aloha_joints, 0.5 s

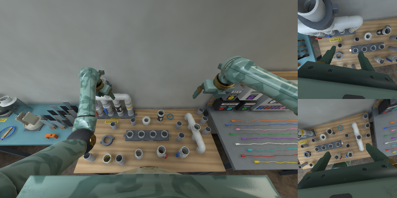R joints 58 59 -61 112 97 -104 81, 453 -297 1248, 26 1 -96, -1 -100 -1, 110. L joints 34 0 7 79 45 -123 17, 544 263 1147, 24 -9 -97, -33 -94 0, 70. Torso joints 626. Base. Head 0 50. Camera 90 0 1660, 64 0 -77, 0 -100 0
[0.590, 0.001, 0.127, 1.387, 0.794, -2.154, 0.305, 0.64, 1.015, 1.023, -1.063, 1.955, 1.692, -1.816, 1.416, 1.00, 0.626, 0.000, 0.000, 0.000, -0.002, 0.873]

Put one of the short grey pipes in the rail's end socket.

[0.630, -0.080, -0.085, 1.149, 0.674, -1.856, 0.208, 0.64, 1.015, 1.023, -1.063, 1.955, 1.691, -1.815, 1.415, 1.00, 0.626, 0.000, 0.000, 0.000, -0.001, 0.873]
